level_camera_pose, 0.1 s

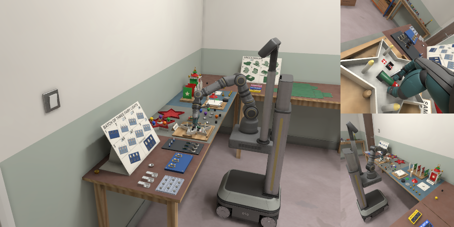R 176 823 1849, 0 100 0, -33 0 -94, 9, tips 12 25 105, 13 55 105, 6 38 53. Base. Camera 1640, 0 37 93, 100 1 0
R544706712500600500467500406009t500500500i500500500m500500500 B500500500

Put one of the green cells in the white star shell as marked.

R543703713500600500467500405002t500505500i499497501m499499510
